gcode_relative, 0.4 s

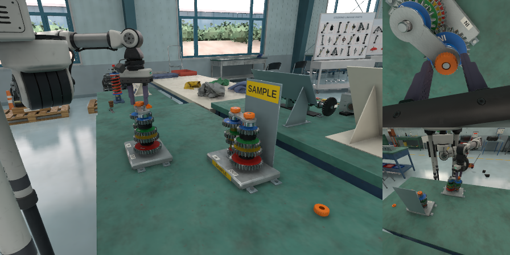R 534 142 206, 0 0 -100, -69 72 0, 43. Base. Camera 207 -622 389, 56 75 -35, 79 -61 -3

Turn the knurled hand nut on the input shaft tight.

G91 G1 X-0.2 Y0.2 Z-0.2 A-0.1 B0.1 C50.7 S43.0
